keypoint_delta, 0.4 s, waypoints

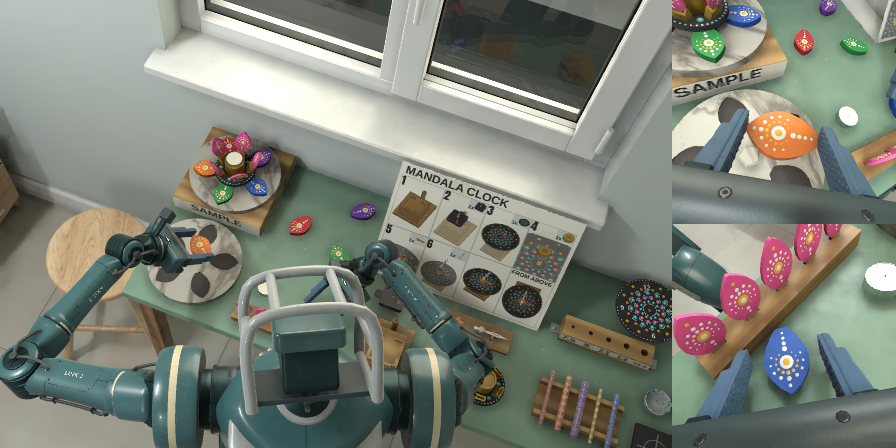R 72 1728 756, -64 66 -39, -51 0 86, 62. L -201 1633 867, 63 64 43, 58 -2 -82, 65. Base. Camera 1759, 6 87 50, 100 -7 0

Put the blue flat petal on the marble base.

R500509500500500500500500500 L500500500494500509507500491 B500500500
